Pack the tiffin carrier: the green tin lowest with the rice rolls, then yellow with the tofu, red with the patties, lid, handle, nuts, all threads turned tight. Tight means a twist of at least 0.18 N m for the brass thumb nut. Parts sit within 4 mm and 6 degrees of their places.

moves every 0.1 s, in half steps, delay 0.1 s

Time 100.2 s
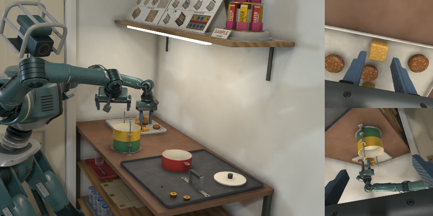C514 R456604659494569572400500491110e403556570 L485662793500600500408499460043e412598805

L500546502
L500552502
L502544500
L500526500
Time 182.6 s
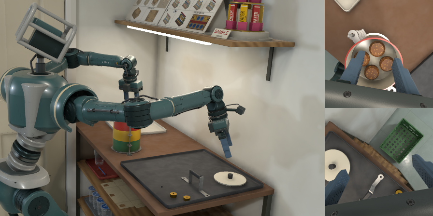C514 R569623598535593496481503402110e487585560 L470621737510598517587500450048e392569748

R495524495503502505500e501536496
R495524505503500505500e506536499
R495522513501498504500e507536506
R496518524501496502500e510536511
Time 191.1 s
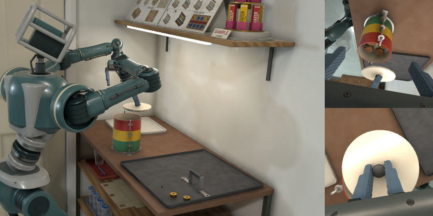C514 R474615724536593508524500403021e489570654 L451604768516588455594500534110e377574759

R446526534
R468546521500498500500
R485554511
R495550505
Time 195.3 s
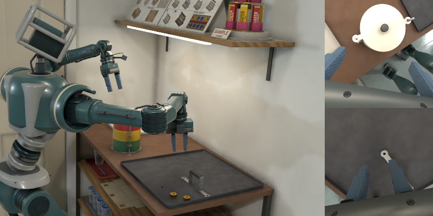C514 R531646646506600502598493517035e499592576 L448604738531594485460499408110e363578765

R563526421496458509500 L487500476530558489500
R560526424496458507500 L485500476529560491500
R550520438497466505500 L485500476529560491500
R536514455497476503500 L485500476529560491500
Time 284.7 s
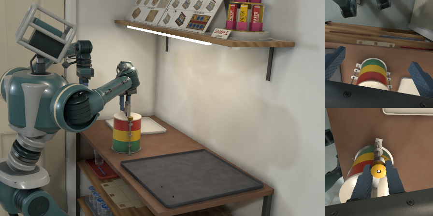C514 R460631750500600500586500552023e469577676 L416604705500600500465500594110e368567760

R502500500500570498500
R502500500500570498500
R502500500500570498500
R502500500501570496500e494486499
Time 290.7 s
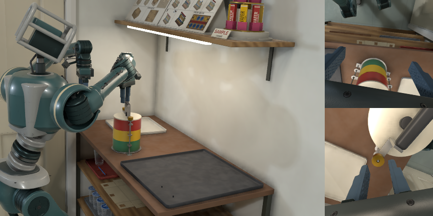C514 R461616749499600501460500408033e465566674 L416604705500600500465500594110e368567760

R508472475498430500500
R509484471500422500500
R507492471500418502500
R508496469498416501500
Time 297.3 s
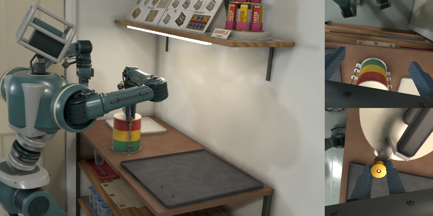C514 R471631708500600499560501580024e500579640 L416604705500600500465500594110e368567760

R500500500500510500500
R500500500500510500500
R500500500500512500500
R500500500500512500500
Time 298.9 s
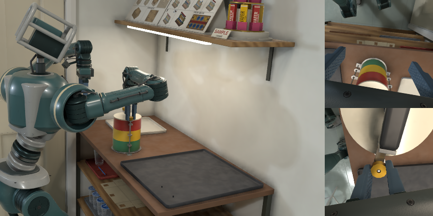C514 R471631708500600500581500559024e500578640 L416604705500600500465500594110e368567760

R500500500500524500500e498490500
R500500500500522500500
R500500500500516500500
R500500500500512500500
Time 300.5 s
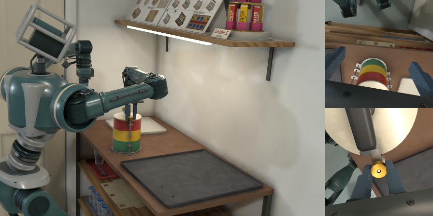C514 R471631708500600499597500523024e499576640 L416604705500600500465500594110e368567760

R500500500500530498500
R500500500500524498500
R500500500500516498500
R500500500500512498500
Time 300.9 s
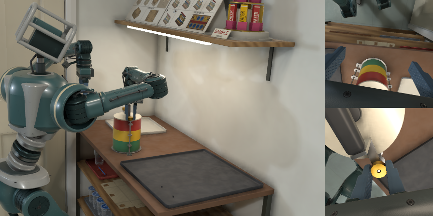C514 R471631708500600499600500505024e499576640 L416604705500600500465500594110e368567760

R500500500500512498500
R500500500500512498500
R500500500500510500500
R500500500500510500500
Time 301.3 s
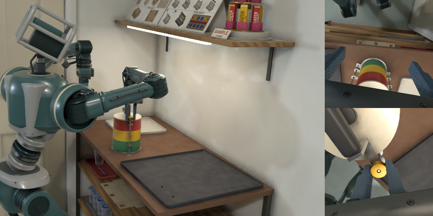C514 R471631708500600500600500498024e499576640 L416604705500600500465500594110e368567760

R500500500500512500500
R500500500500512498500
R500500500500512498500
R500500500500512500500
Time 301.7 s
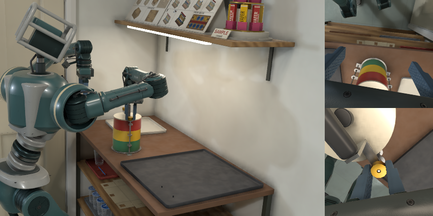C514 R471631708500600500600500491024e499575640 L416604705500600500465500594110e368567760

R500500500500514500500
R500500500500520498500
R500500500500526498500
R500500500500530498500
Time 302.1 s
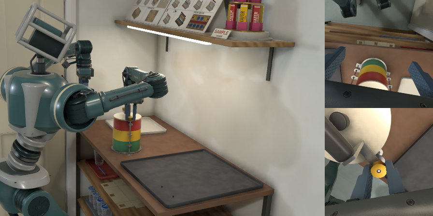C514 R471631708500600500598500480024e499575640 L416604705500600500465500594110e368567760

R500500498500530500500e496488499
R500500498500524500500
R500500500500494500500
hold
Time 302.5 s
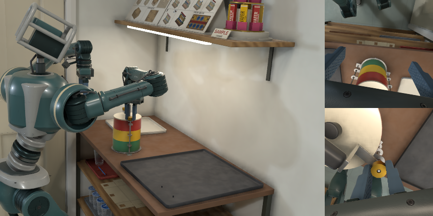C514 R471631708499600500593500464024e499574639 L416604705500600500465500594110e368567760

hold
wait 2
R500500500500504500500
R500500500500512500500
R500500500500516500500
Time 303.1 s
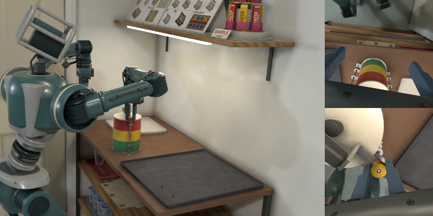C514 R471631708499600500595500468024e499574639 L416604705500600500465500594110e368567760

R500500500500516498500
R500500500500512498500
hold
hold
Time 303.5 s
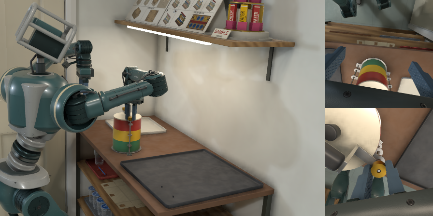C514 R471631708500600500592500461024e499574639 L416604705500600500465500594110e368567760

R500500500500504500510
hold
hold
hold
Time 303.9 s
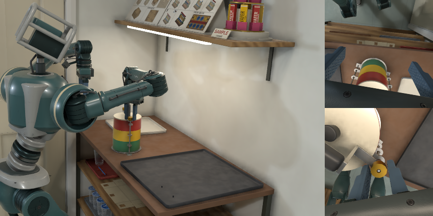C514 R471631708499600500592501460034e499574639 L416604705500600500465500594110e368567760

hold
hold
R499476498500500500527
R496450491
R489440470
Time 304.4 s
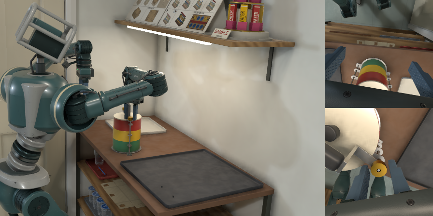C514 R470627708499600500591501459040e498571638 L416604705500600500465500594110e368567760

R478444447
R472458427
R468468418
R467476418
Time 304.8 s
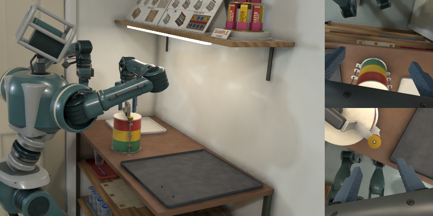C514 R465617695500600500591500460061e500567628 L416604705500600500465500594110e368567760

R468478420
R475482434
R481486452
R490492475
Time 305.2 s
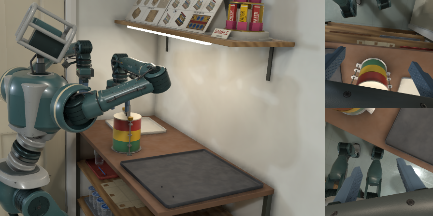C514 R459612680500600500592500460061e501565618 L416604705500600500465500594110e368567760

hold
hold
hold
hold
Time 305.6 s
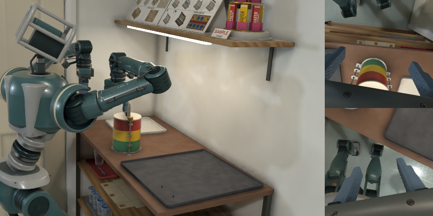C514 R458612678499600500592500460061e501565618 L416604705500600500465500594110e368567760

hold
hold
hold
hold
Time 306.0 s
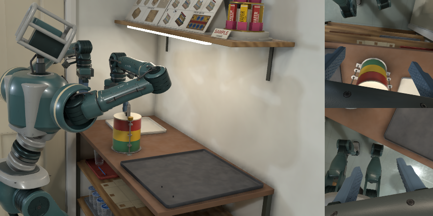C514 R458612678499600500592500460061e501565618 L416604705500600500465500594110e368567760

hold
hold
hold
hold
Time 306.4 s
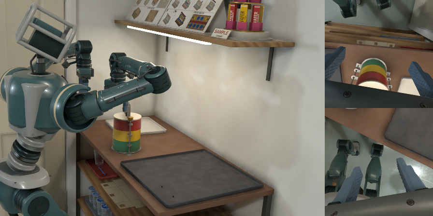C514 R458612678499600500592500460061e501565618 L416604705500600500465500594110e368567760

done
